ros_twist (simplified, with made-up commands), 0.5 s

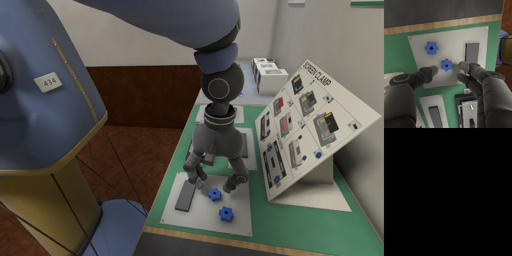R 626 -207 67, -6 2 -100, -96 28 6, 44, tips 0 -34 176, 15 33 178, -15 33 178. Camera 625 -549 445, -11 84 -53, 99 9 -6

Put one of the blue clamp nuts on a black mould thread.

twist: {linear: {x: 0.005, y: -0.004, z: -0.072}, angular: {x: 0.00, y: 0.00, z: -0.04}}
gripper: {position: 0.044}
thumb: {thumb_x: 0.000, thumb_y: 0.000, thumb_z: 0.000}
index: {index_x: 0.000, index_y: 0.000, index_z: 0.000}
middle: {middle_x: 0.000, middle_y: 0.000, middle_z: 0.000}
